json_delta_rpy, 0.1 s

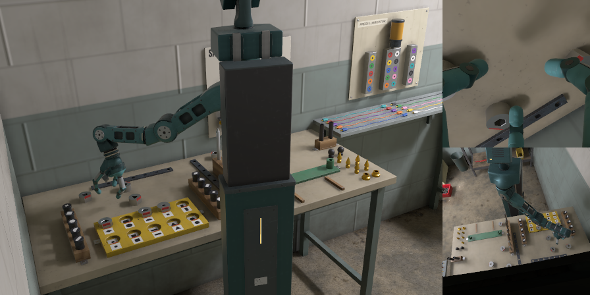R 274 501 63, 16 21 -96, 72 64 26, 71, tips 0 -44 152, 38 22 152, -38 22 152. Base. Camera -1433 354 990, 89 -16 -42, -20 -98 -3

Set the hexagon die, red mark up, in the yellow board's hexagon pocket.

{"arm": {"position": {"x": 9.7, "y": -5.3, "z": 2.3}, "rotation": {"roll": -0.1, "pitch": 1.2, "yaw": -8.1}}}
